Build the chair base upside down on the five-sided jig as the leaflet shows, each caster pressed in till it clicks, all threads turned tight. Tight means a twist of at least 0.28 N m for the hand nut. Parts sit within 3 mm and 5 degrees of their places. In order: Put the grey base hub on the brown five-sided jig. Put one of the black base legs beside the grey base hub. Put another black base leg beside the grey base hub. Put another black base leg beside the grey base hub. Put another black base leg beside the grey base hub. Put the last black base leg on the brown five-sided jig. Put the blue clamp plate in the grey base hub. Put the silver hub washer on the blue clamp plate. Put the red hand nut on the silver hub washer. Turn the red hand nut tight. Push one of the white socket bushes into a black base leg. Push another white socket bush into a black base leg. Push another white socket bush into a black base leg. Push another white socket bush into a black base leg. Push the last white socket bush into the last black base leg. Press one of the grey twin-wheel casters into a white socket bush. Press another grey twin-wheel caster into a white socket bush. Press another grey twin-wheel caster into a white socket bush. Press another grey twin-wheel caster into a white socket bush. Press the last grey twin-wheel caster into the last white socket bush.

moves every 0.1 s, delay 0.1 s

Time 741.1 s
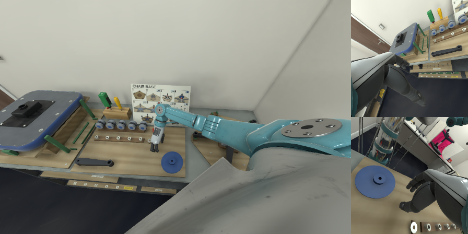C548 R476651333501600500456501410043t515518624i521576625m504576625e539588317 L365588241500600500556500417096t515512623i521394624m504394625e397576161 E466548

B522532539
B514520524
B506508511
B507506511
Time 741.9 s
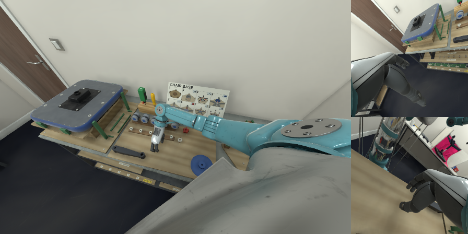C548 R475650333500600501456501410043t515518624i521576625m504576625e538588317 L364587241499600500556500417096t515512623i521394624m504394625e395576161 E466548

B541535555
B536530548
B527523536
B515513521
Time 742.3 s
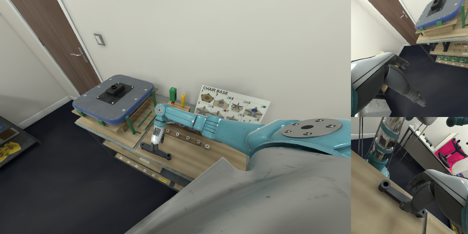C548 R476651333501600500456501410043t515518624i521576625m504576625e539588317 L365588241500600500556500417096t515512623i521394624m504394625e397576161 E466548

hold
hold
hold
hold
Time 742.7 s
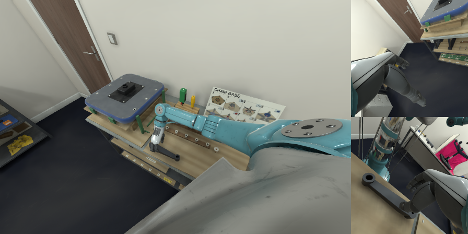C548 R476650333501600500456501410043t515518624i521576625m504576625e538588317 L364588241500600500556500417096t515512623i521394624m504394625e396576161 E466548

hold
hold
hold
hold
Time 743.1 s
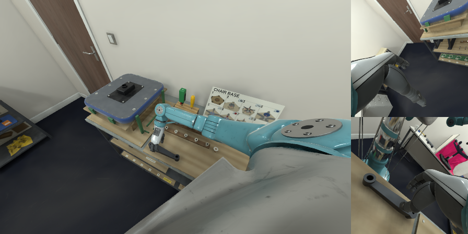C548 R476651333501600500456501410043t515518624i521576625m504576625e539588317 L365588241500600500556500417096t515512623i521394624m504394625e397576161 E466548

hold
R505509500
R509517499500501500500
R508522499
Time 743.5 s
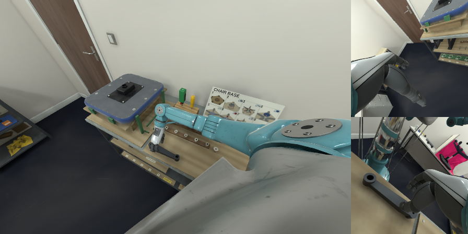C548 R476652333501600501456501410043t515518624i521576625m504576625e539588317 L365588241500600500556500417096t515512623i521394624m504394625e397576161 E466548

R503522500
R500524500
R499524500
R500515500
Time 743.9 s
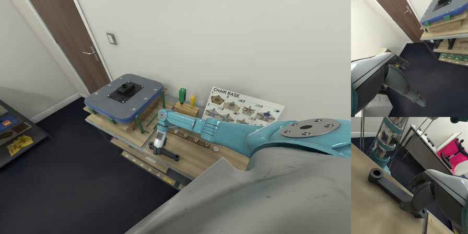C548 R478661332501600500455500411043t515518624i521576625m504576625e537589315 L365588241500600500556500417096t515512623i521394624m504394625e397576161 E466548

R500505500
hold
hold
Rt501506500i500494500m500495500
Rt501511500i500489500m500490500
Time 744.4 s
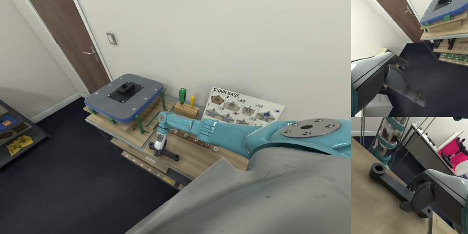C548 R478665333501600500455501411043t515518624i521576625m504576625e534589314 L365588241500600500556500417096t515512623i521394624m504394625e397576161 E466548

Rt500512500i500489500m500489500
Rt500503500i500498500m500499500
Rt501510497i500495498m500500499
Rt502520494i499489496m500497498
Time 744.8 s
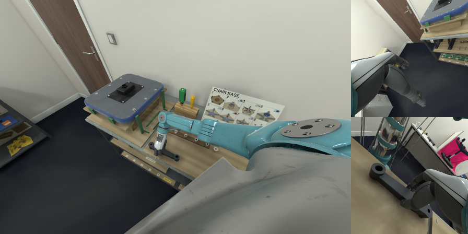C548 R478665333501600500455501411029t515524625i521568626m504569625e534589314 L365588241500600500556500417096t515512623i521394624m504394625e397576161 E466548

Rt502524492i499486495m500493497
Rt502522493i499485495
R500494500500501501500t502523493i500483495m500490497
R502484501500502501500
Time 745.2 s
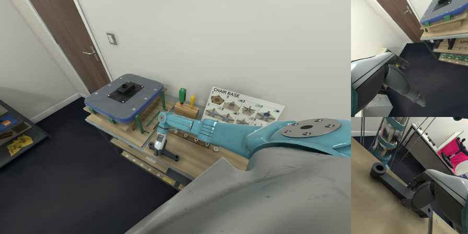C548 R478665332501600500455501411026t515527624i521568625m504569624e534589314 L365588241500600500556500417096t515512623i521394624m504394625e397576161 E466548

R511473503500508500500
R523465506500517500500
R534464508500525500500
R540468509499530500500
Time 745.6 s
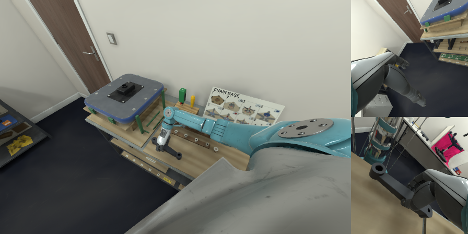C548 R485653334500600501440501420026t515526624i522567625m504569625e548591314 L365588241500600500556500417096t515512623i521394624m504394625e397576161 E466548

R542474509499532500500
R542478509500533500500
R541481509500532500500
R541484509500531501500
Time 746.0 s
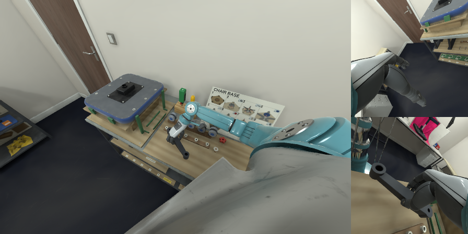C548 R503643338501600501410501456026t515526624i522567625m504569625e575589309 L365588241500600500556500417096t515512623i521394624m504394625e397576161 E466548

R536487508500527501500
R527491506499521500500
R517495504499513500500
R507498502500506500500
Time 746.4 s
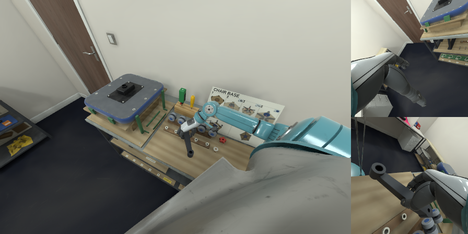C548 R516638341500600500400500491026t515526624i522567625m504569625e593582302 L365588241500600500556500417096t515512623i521394624m504394625e397576161 E466548

R501499501
hold
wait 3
R501500499
hold
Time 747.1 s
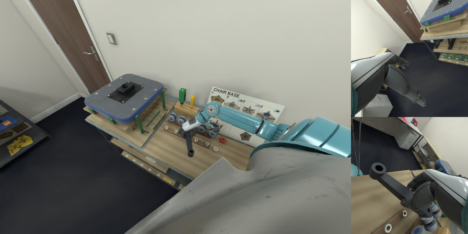C548 R517638341500600500400500493026t515526624i522567625m504569625e595581301 L365588241500600500556500417096t515512623i521394624m504394625e397576161 E466548

hold
R500500500
hold
B499499499
B494495490
B485488473
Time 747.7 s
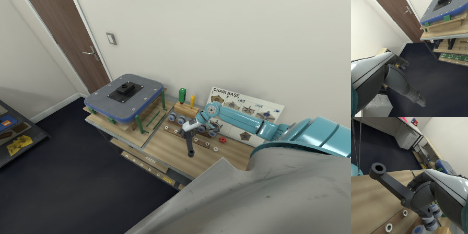C548 R518638341500600500400500493026t515526624i522567625m504569625e595581301 L365588241500600500556500417096t515512623i521394624m504394625e397576160 E466548

B476480456
B469474444
Rt503524492m501492497 B466472439
B467474442
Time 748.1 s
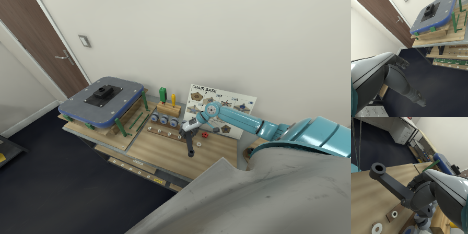C548 R518638341500600500400500493026t515526624i522567625m504569625e591581303 L364588241500600500556500417096t515512623i521394624m504394625e395576159 E466548

B472478451
B481485465
B491493483
hold
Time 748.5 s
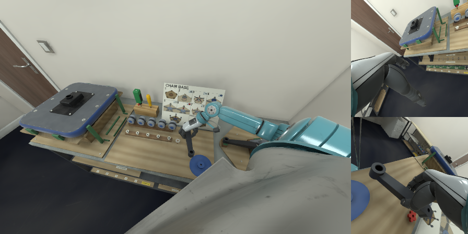C548 R517638341500600500400500493026t516526624i522567625m505569625e593581301 L364587241500600500556500417096t515512623i521394624m504394625e395576160 E466548

hold
hold
hold
hold
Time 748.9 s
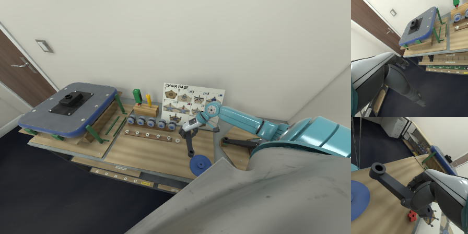C548 R518638341500600500400500493026t516526624i522567625m505569625e595581300 L365588241500600500556500417096t515512623i521394624m504394625e397576161 E466548

hold
hold
hold
hold
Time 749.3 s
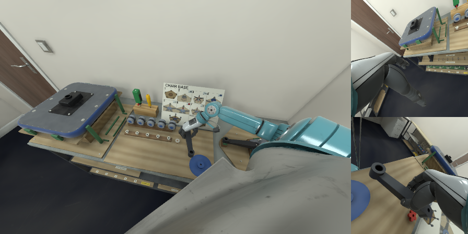C548 R518638341500600500400500493026t516526624i522567625m505569625e595581300 L365588241500600500556500417096t515512623i521394624m504394625e397576161 E466548

R511500502500508500500
R522500505500517500500
R534500508500526500500
R541501510500532500500
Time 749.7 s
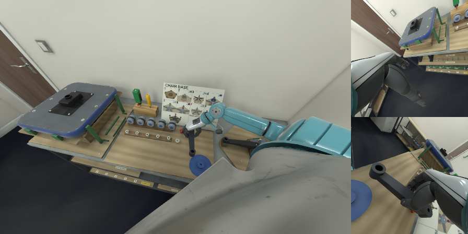C548 R524638343500600500400500510026t516526624i522567625m505569625e599579297 L365588241500600500556500417096t515512623i521394624m504394625e397576161 E466548

R545501511500534500500e522494464
R545501510500535500500
R546501510500535500500
R546501511500535500500
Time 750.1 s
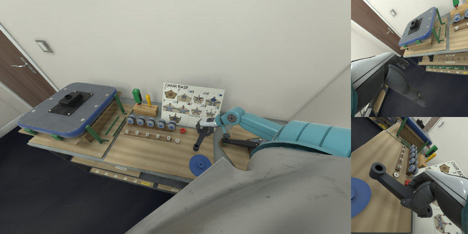C548 R543639347499600499418500557026t516526624i522567625m505569625e608576283 L365588241500600500556500417096t515512623i521394624m504394625e397576161 E466548

R547502511500536499500
R547503511500536499500
R546503510500535499500
R545503510500535499500
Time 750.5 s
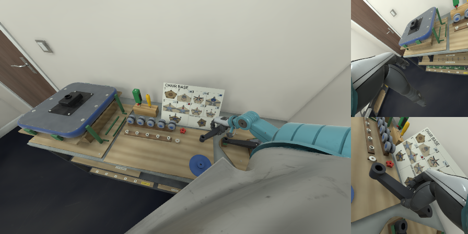C548 R560639351499600500451500587026t516526624i522567625m505569625e607581268 L365588241500600500556500417096t515512623i521394624m504394625e397576161 E466548

R545503511500536500500
R545503511500536500500
R545503511500536499500
R545504511500535499500
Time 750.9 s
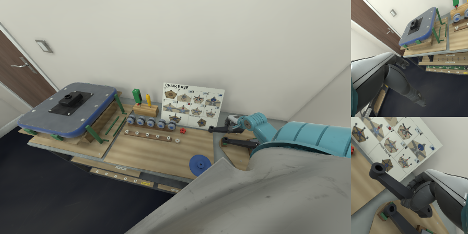C548 R582641356499600500508500600026t516526624i522567625m505569625e600589261 L365588241500600500556500417096t515512623i521394624m504394625e397576161 E466548

R545504511500535500500
R544504511500536500500
R544504511500536500500
R544505511499535500500
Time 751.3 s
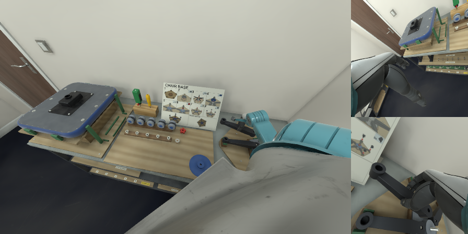C548 R602642360499600501556500583026t516526624i522567625m505569625e591596265 L365588241500600500556500417096t515512623i521394624m504394625e396576161 E466548

R544506511499535500500
R544506512500535499500
R542508512500535499500
R540509511500533500500
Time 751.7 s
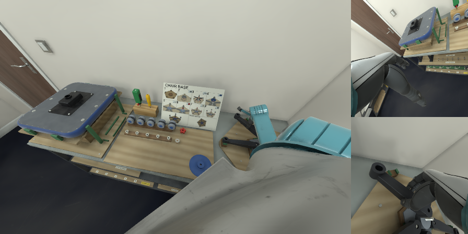C548 R622645365499600501590500544026t516526624i522567625m505569625e585598279 L365588241500600500556500417096t515512623i521394624m504394625e396576161 E466548

R532510509500526500500
R522510507500518500500
R510507504499510499500
hold
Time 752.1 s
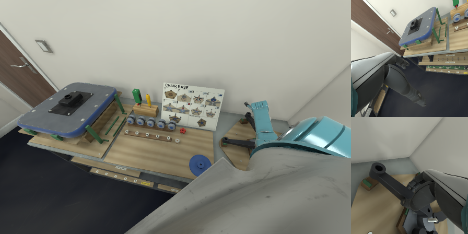C548 R634649368499600501599501511026t516526624i522567625m505569625e583594295 L365588241500600500556500417096t515512623i521394624m504394625e396576161 E466548

R498500501500500500500
hold
hold
hold
hold
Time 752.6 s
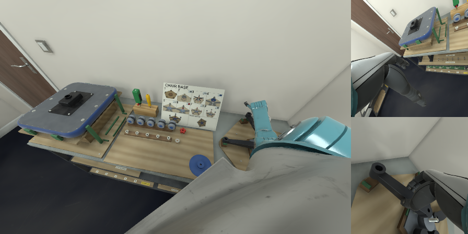C548 R634650368500600501599500510026t516526624i522567625m505569625e583593297 L365588241500600500556500417096t515512623i521394624m504394625e397576161 E466548

R499499500
hold
R499499500
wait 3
R500504501499500501500
R500509501
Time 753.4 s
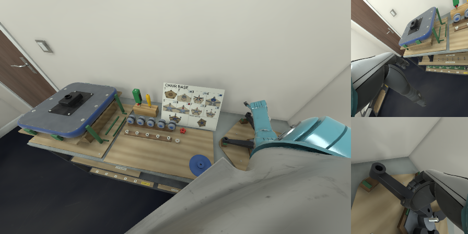C548 R634650368499600501599501510026t516526624i522567625m505569625e583593297 L365588241500600500556500417096t515512623i521394624m504394625e396576161 E466548

R500514501
R500517500
R500517500
R500515500
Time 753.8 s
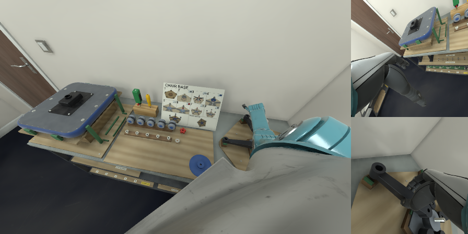C548 R634656368499600500599501510026t516526624i522567625m505569625e582592299 L365588241500600500556500417096t515512623i521394624m504394625e396576161 E466548

R500509500
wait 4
Rt502513497i499492498m500496499
Rt500499500i500499500m500499500
Ri500501500m500501500
Rt500499500i500501500m500502500
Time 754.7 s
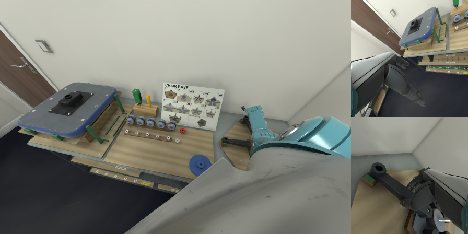C548 R634659368499600500599501510029t516525624i522568625m505569625e582591300 L365588241500600500556500417096t515512623i521394624m504394625e397576161 E466548

Rt500499500i500502500m500502500
Rt500498500i500503500m500503500
Rt500490500i500509500m500508500
Ri500509500
hold
Rm499502500
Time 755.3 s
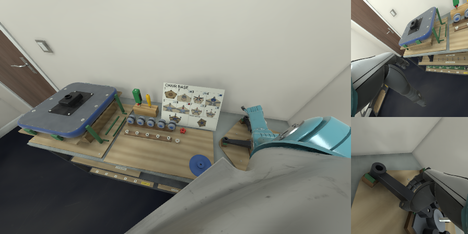C548 R634660368499600500599501510041t516519624i522575625m505576625e582591300 L365588241500600500556500417096t515512623i521394624m504394625e397576161 E466548

Rt499499500i499501500
hold
R500493500
R500481500
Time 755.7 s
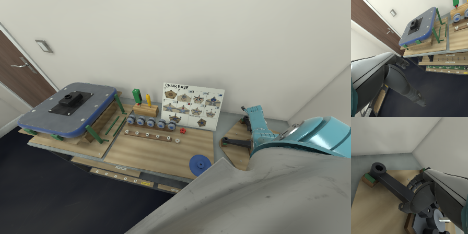C548 R634659368499600500599501510050t515514624i521579625m504579625e582591300 L365588241500600500556500417096t515512623i521394624m504394625e397576161 E466548

R495474497499497500500
R486475491499491500500
R473480484500481500500e504517456
R460486476500472500500e505517442
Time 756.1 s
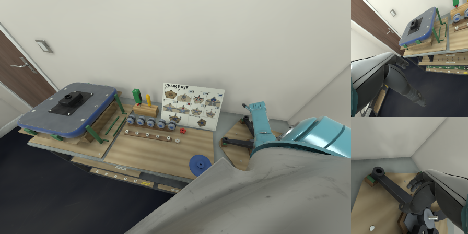C548 R631650367499600499599501516050t515514624i521579625m504579625e582595294 L365588241500600500556500417096t515512623i521394624m504394625e397576161 E466548

R451491471500467500500e504513437
R448495469500465501500e505507438
R447498469500464501500e507500442
R447500469499464501500e509493447
